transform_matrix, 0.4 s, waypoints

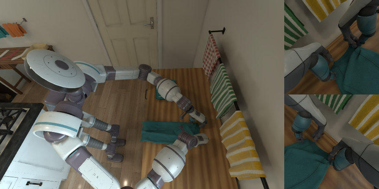R 867 -99 831, 4 2 -100, 96 26 4, 0, tips 22 55 149, 34 68 154, 6 66 152. L 878 49 823, 4 -2 -100, -97 26 -4, 44, tips 21 -26 154, 30 -90 154, 5 -90 155. Base. Camera 610 -421 1886, -14 57 -81, 99 8 -12
right matrix: -0.260 0.965 0.037 0.867 0.966 0.260 0.016 -0.099 0.006 0.040 -0.999 0.831; gripper: 0.000; thumb: 0.022 0.055 0.149; index: 0.034 0.068 0.154; middle: 0.006 0.066 0.152
left matrix: -0.257 -0.966 0.038 0.878 -0.967 0.256 -0.017 0.049 0.006 -0.041 -0.999 0.823; gripper: 0.044; thumb: 0.021 -0.026 0.154; index: 0.030 -0.090 0.154; middle: 0.005 -0.090 0.155
base: 0.000 0.000 0.000

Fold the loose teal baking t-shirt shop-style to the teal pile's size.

right thumb: 0.026 0.079 0.138; index: 0.029 0.048 0.145; middle: 0.007 0.058 0.149
left matrix: -0.257 -0.966 0.038 0.874 -0.966 0.256 -0.017 0.045 0.006 -0.041 -0.999 0.805
